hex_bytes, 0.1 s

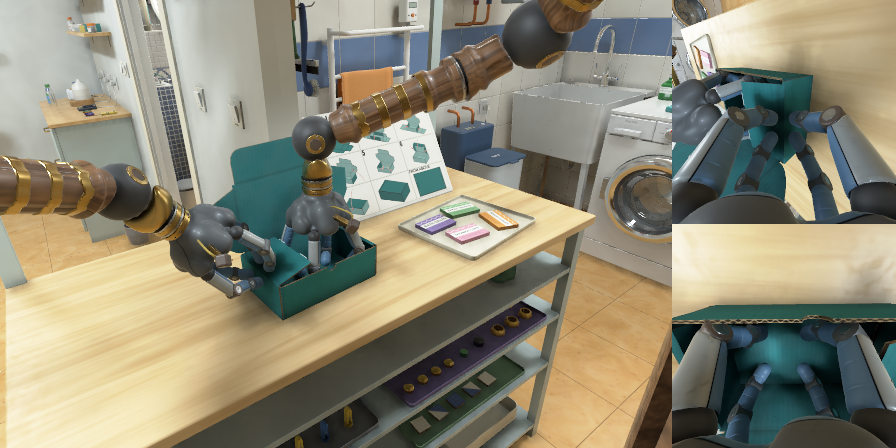R -50 496 787, 0 100 0, -99 0 14, 69, tips 0 -45 179, 44 0 179, 0 44 179, -44 0 179. L -168 433 696, 53 74 41, 1 48 -88, 30, tips 0 24 179, 25 -1 179, 1 -26 180, -24 0 179. Base. Camera 1377, -2 44 90, 100 4 0

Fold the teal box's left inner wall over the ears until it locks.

800800800800800800A348008008008008008008008008008008008008047F67FA769763802DD3800800800800800800800800800800800800800800800
